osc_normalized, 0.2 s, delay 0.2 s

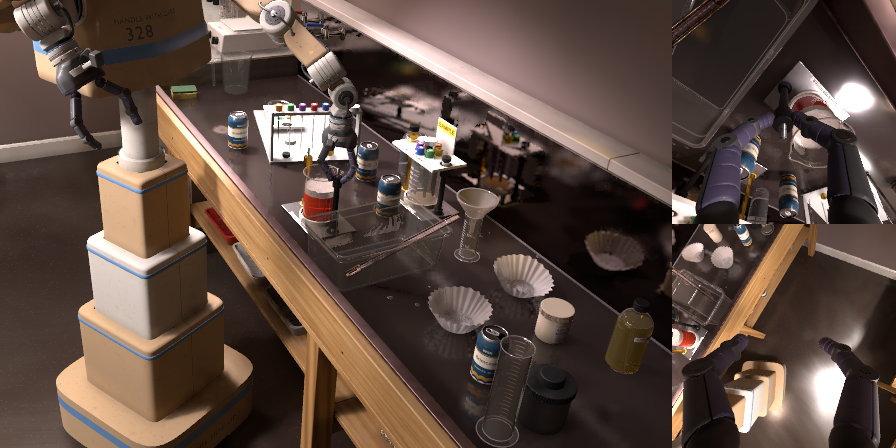R 415 -420 486, 54 17 -82, 3 -98 -18, 84, tips 0 -51 146, 0 50 146. L 514 210 183, 0 1 -100, -95 -31 0, 17, tips 0 16 145, 0 -18 146. Base. Camera 1450 -1269 1059, -46 73 -50, 82 56 7

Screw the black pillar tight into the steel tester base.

[0.000, 0.000, 0.000, 0.000, 0.000, 0.000, -0.34, 0.000, 0.000, 0.000, 0.000, 0.000, 0.000, -0.003, 0.000, 0.004, 0.000, 0.000, 0.000, 0.97, 0.000, -0.033, -0.010, 0.000, 0.035, -0.016, 0.000, 0.000, 0.000]
